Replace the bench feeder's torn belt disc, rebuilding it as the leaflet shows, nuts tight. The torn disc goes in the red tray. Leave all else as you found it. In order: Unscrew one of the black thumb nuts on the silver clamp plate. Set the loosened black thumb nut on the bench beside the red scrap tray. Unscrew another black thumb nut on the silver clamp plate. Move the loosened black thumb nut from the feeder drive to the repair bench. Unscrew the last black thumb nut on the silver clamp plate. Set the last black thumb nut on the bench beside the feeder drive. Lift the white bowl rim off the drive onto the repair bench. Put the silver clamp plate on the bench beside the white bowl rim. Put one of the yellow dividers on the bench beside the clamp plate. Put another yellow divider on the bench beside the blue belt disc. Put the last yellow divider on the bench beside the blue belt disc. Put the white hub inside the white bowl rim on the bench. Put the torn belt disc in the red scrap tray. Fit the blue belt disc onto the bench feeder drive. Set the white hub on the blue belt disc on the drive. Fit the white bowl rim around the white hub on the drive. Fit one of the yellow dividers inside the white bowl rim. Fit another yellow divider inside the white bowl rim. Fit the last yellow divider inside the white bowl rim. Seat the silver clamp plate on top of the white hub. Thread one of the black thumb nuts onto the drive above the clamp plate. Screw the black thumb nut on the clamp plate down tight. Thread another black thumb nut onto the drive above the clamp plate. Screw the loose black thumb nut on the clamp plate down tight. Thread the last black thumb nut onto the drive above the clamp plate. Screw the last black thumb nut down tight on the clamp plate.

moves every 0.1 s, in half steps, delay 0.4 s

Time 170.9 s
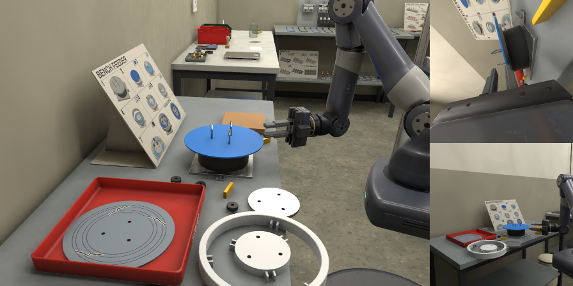C525 R539604481405500469500600500018e594519500

R500446428540446510540
R495466398542436508540
R494480378544430508540
R496490372544428508540
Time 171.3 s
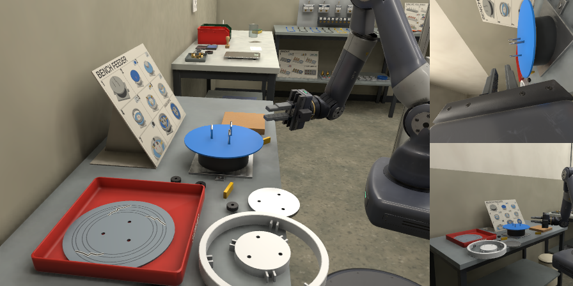C525 R540588478412497452487598517023e604509494

R498496376546430510540
R496500378547432512540
R496506380547432514538
R494508384547434518500
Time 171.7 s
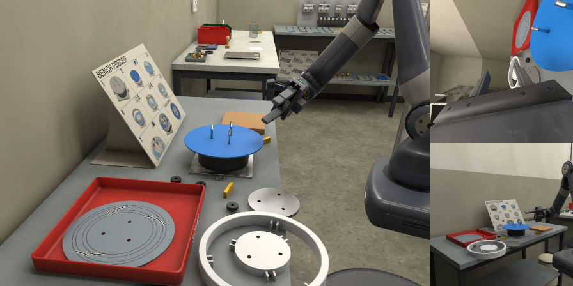C525 R538582459439510421471589534054e609502481

R492512385549436522500
R490514383549440524500
R488516383547442528500
R486518387545446530500
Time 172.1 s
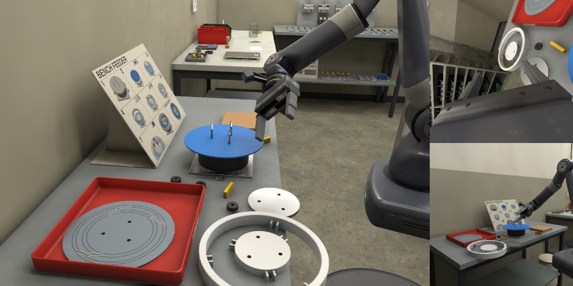C525 R536582429488542410440569540095e606501469

R482522389544450532500
R480528389540456534500
R479536395538460534500
R482548417538466532500
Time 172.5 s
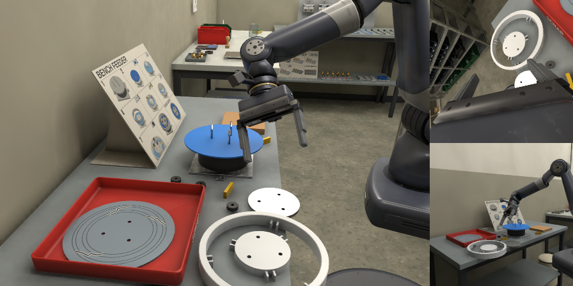C525 R533585407512569428416545530110e601503455

R485562447539472528500
R491582480541476522500
R496594502541480516500
R500584510534486510500
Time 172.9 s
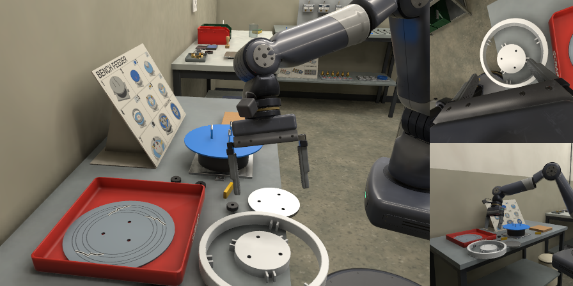C525 R528593380511592463401513504110e595509438

R500562508522492505500
R502532506
hold
R502498502500500500500
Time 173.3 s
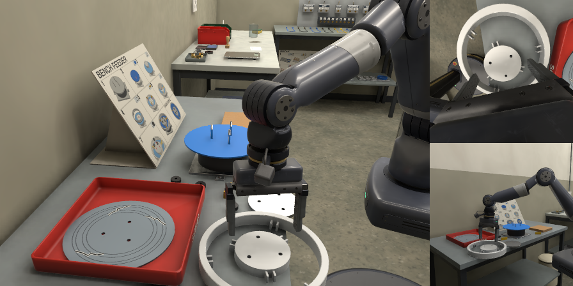C525 R526611376501600493401501488110e591517424

hold
hold
R502506502
R502516502
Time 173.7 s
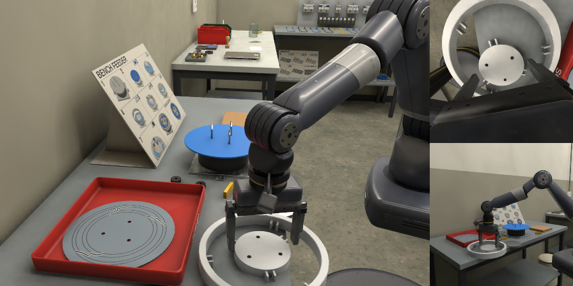C525 R526617376500600500401500486110e589521421

R502522502
R502524502
R502518502
R500512500
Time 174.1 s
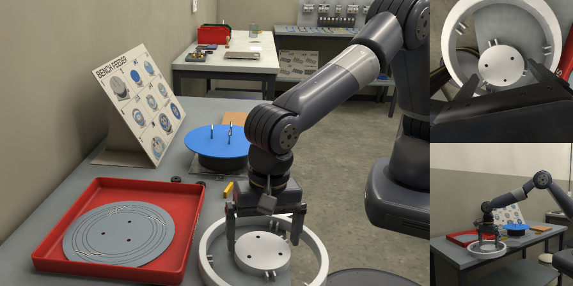C525 R526618376500600500401500486110e589521420

R500506500
hold
hold
R502498502502500502460
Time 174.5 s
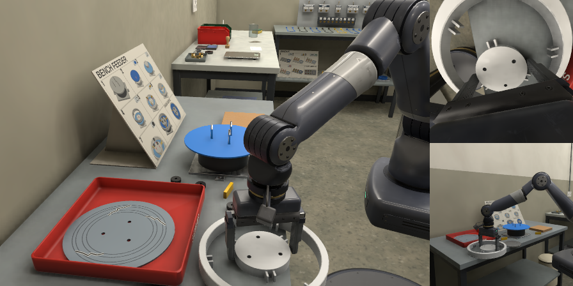C525 R526623376500600500401500486110e587523419

R502498502502500502460
R502498500500500500460
R502498502500500500490
R502498502500500500490
R502494500500500500490
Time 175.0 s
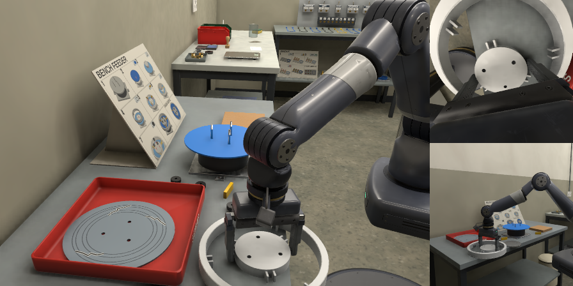C525 R526624376500600500401500486107e587523419

R502486500
R502474502
R500464504
R497450514498504500500
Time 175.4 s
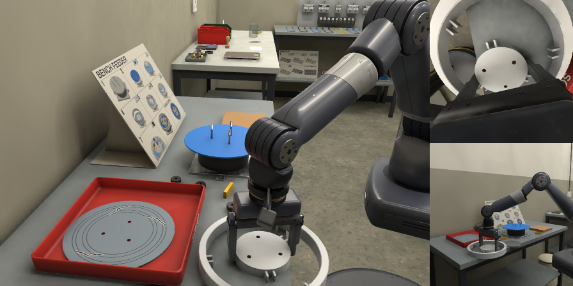C525 R526624376500600501401500486103e587523419

R497440528498506500500
R493438556500512500500
R488444582500518500500
R483452597500520500500
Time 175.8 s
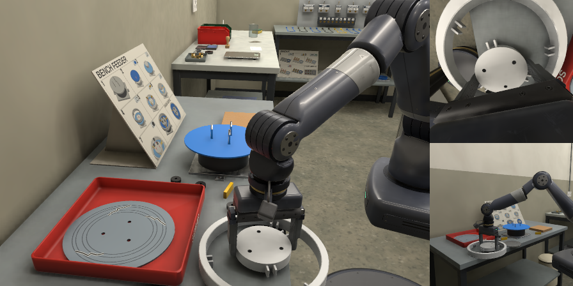C525 R526619376500600501401500486103e588521420

R483458603500522500500
R485464603502524498500
R483466605502524500500
R483468605500524500500
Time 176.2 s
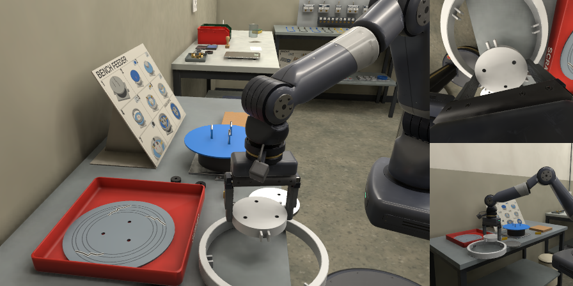C525 R524607387500600500400500495103e592515428

R483470605500526500500
R483474607500526500500
R483476607502524500500
R483476607502526500500
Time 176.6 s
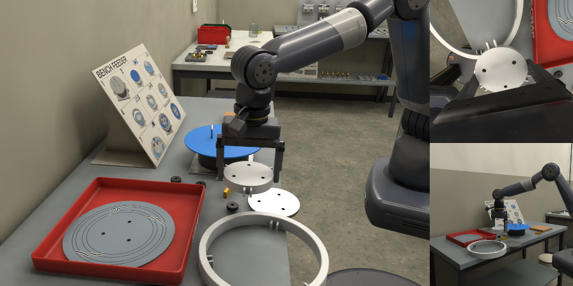C525 R520600410500600500401500512103e594509439

R483478605500526500500
R483480607500526500500
R483484607500526500500
R483492603500524500500
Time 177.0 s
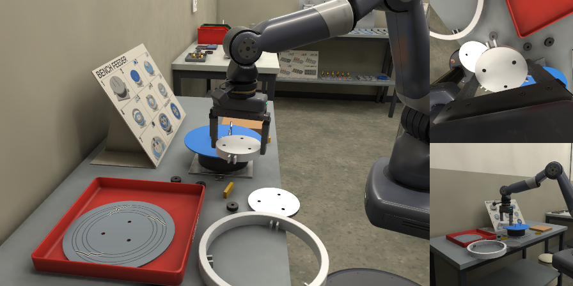C525 R516594433500600500405500531103e595507449

R485498595502522500500
R489510568502516502500
R494520538500508502500
R499516516500504500500
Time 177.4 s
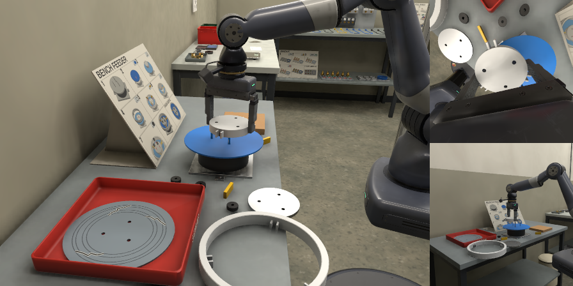C525 R512590456500600500413501549103e594507458

hold
hold
hold
hold
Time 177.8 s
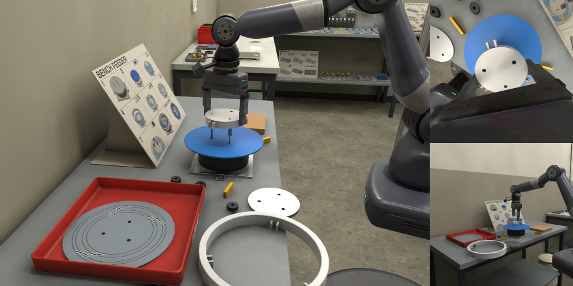C525 R510592471500600500419500559103e591509463

R504500500
R504502500500498500500
R504506500
R502508500
R502512500
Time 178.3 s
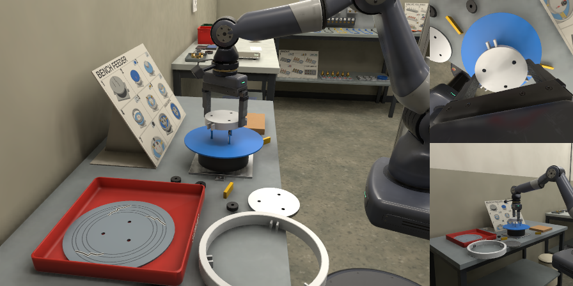C525 R509594472500600500420500560103e590509464

R502516500
R502522502
R502526502
R504528502
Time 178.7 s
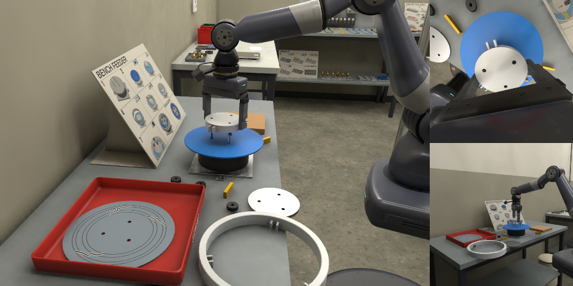C525 R510596472500600500419500559103e590510464

R502540502500500500500
R502548502
R502554502
R500526500
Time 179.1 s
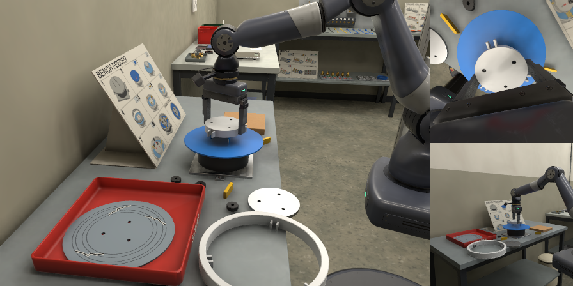C525 R509599472500600500419500559103e589510464

hold
hold
R502498500500500500514
hold
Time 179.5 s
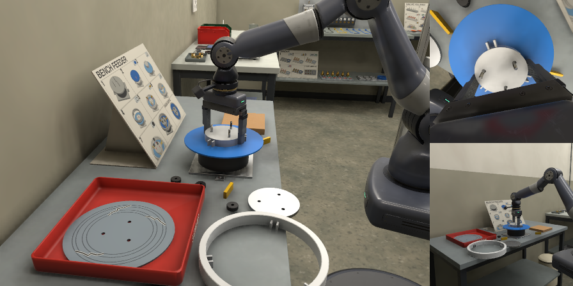C525 R510606472500600501419500559103e587512464

hold
hold
R502494502
R502490502
R502480500
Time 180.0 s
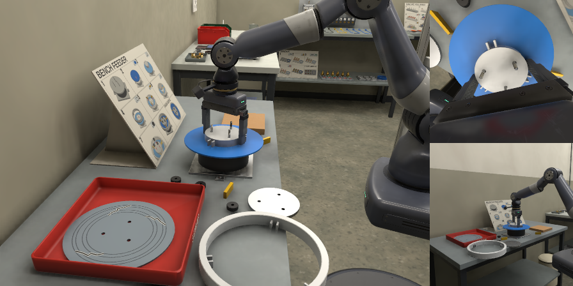C525 R510606472500600501419500559110e587512464

R504470500
R504472500
hold
R502496500
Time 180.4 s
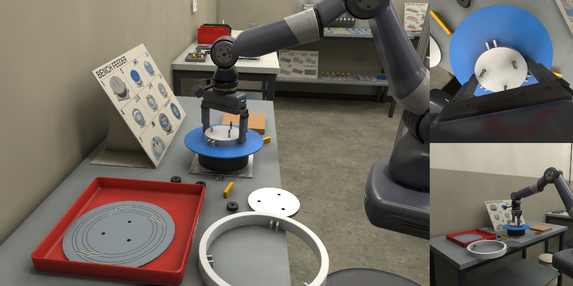C525 R509605472500600501419500559110e587512464

hold
hold
R502478496500504502460
R503460486500506500460
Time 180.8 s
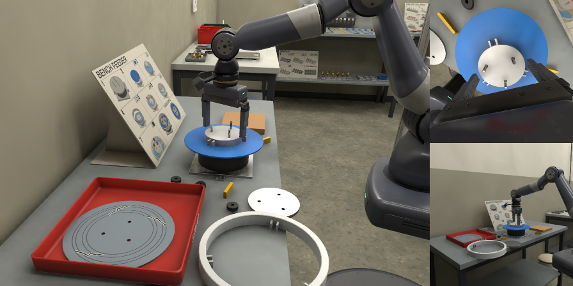C525 R510601472500600501419500559110e589511464

R502454456500508500460
R502462428498508500460
R503470404498506500460
R501480392500504500460
R502490384500504500460
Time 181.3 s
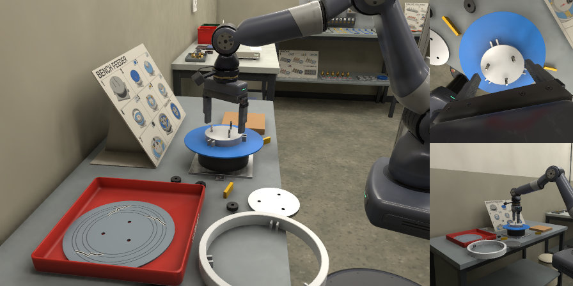C525 R510596470500600501421500561098e590509463

R504498386500504500460
R504504386
R502510386498504500500
R502518388498506500500
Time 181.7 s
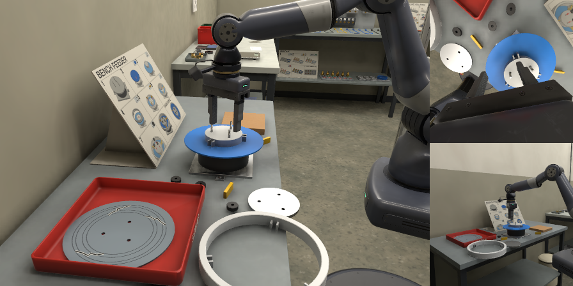C525 R509591454500600500424500565066e592508455

R501524390498506500500
R501536396498506500500
R501550402498508500500
R502568424500512500500
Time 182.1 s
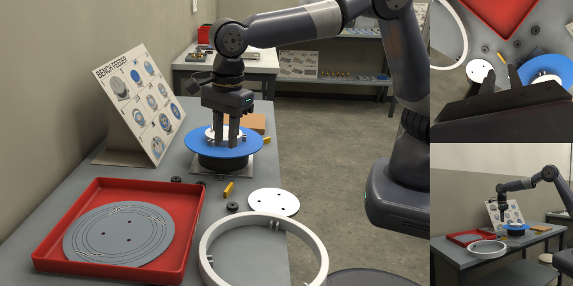C525 R509591426500600501426500567026e589511445

R503576448500516502500
R501568474498516502500
R502550492498512500500
R502526500
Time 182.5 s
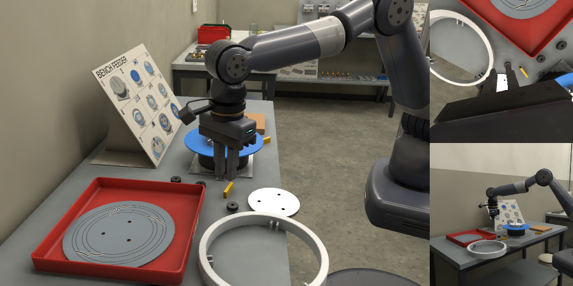C525 R509599402500600500430500571022e585518434

hold
hold
R502498502
R502500502
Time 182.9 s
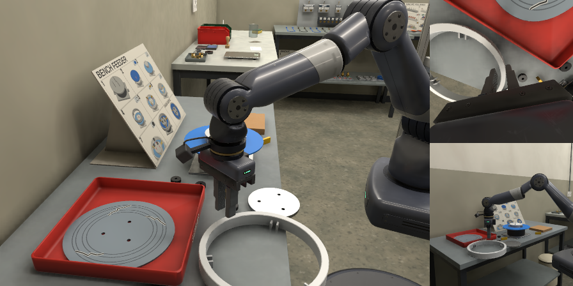C525 R509614395500600500438500578022e581524429

R500508502500502502500
R500516502
R500524502500500502500
R500530502
R502528500
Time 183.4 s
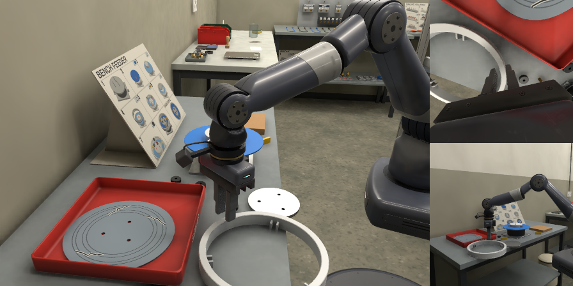C525 R509615395500600500438500578022e581524429

R502520500
hold
R502500502
hold
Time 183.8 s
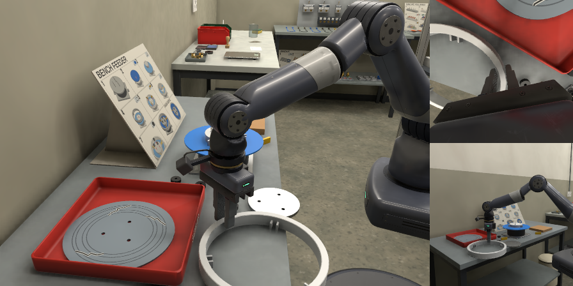C525 R508620395499600500438500579022e579526428

hold
R502498500500500500478
hold
hold
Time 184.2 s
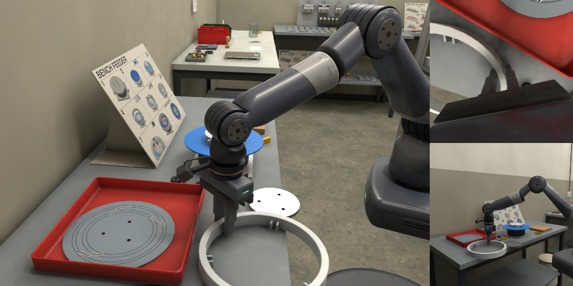C525 R509623395499600500438500579022e579527428

hold
hold
R502494502
R502488502
R502476500
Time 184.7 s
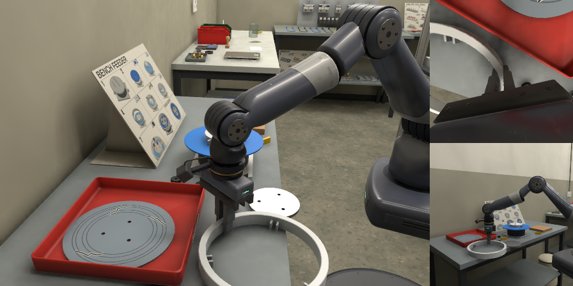C525 R509623395499600500438500579011e579527428

R502462500
R503448512498504498500
R507438526496510498500
R511438553496520498500
R516444579498530498500
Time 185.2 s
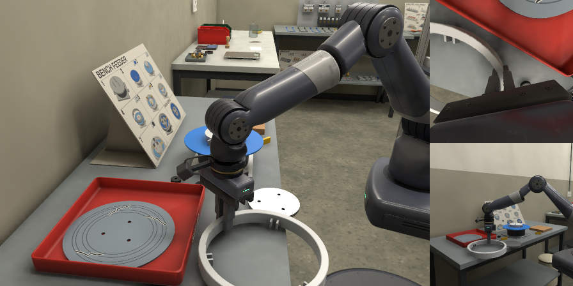C525 R509621395498600501438498579011e579526428

R517452591498534498500
R519456595498534498500
R519462597500536498500
R519466597500536498500
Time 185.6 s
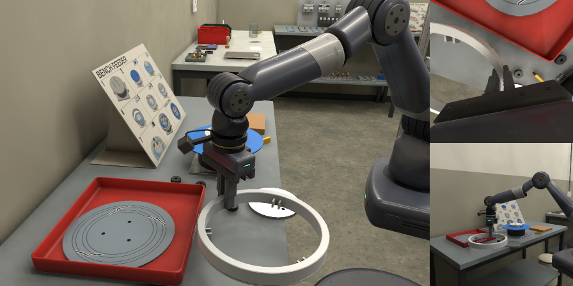C525 R509610401499600500445499583011e583520433

R519470597498536500500
R519472597498536500500
R519472597498536500500
R517474597498536498500
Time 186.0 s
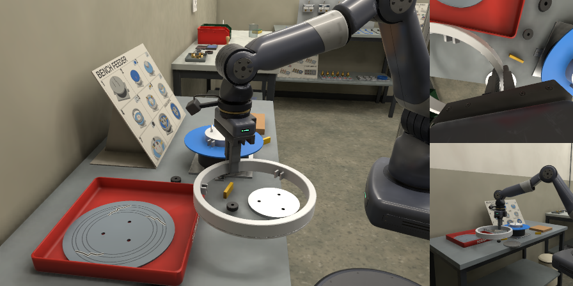C525 R513601422499600501469499595011e590511443

R517474597498536500500
R517478595498536500500
R519478595498536500500
R519482597498536500500
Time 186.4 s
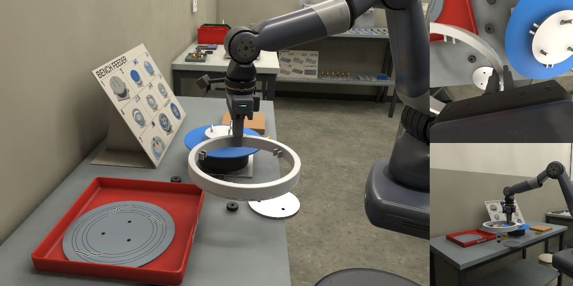C525 R517595443499600501496499600011e597505452

R517482597498536500500
R517486597498536500500
R517492593498534502500
R516498587498532502500
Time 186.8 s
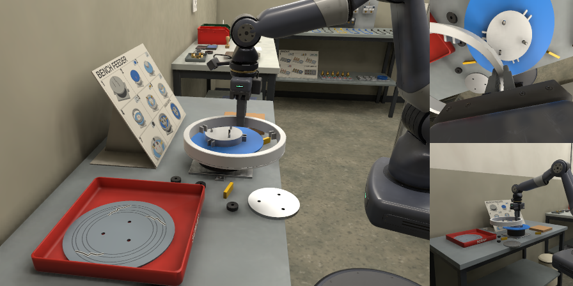C525 R521591464500600501524499597011e601503460

R511510563498524502500
R508524538500514500500
R505538516
R502546504498500502500
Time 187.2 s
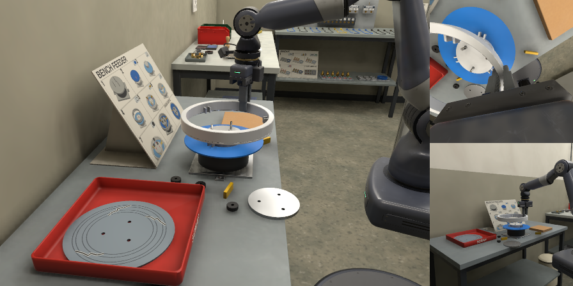C525 R524589482500600501546499589011e603502467

R500542500
R502532500
R500520500
R502514500
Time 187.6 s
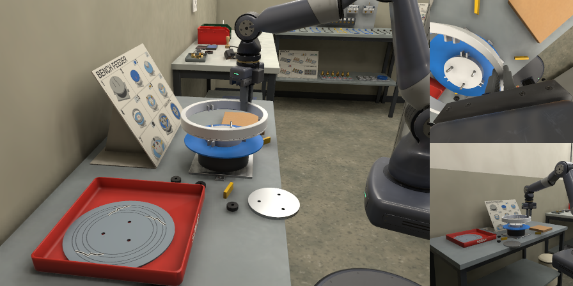C525 R526594494501600501560498580011e602503471

hold
hold
hold
R502496498496500504500
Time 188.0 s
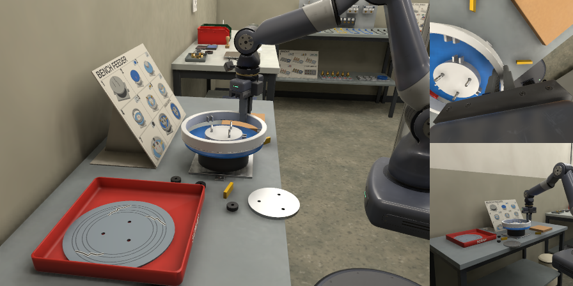C525 R526602494501600501559499580011e599505472

hold
R502500498498502504500
R502502498
R502504498
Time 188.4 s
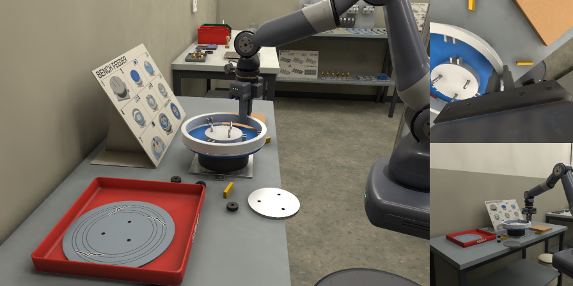C525 R526603494500600501559499580011e598505472

R502506498
R502508498
R502508500
hold
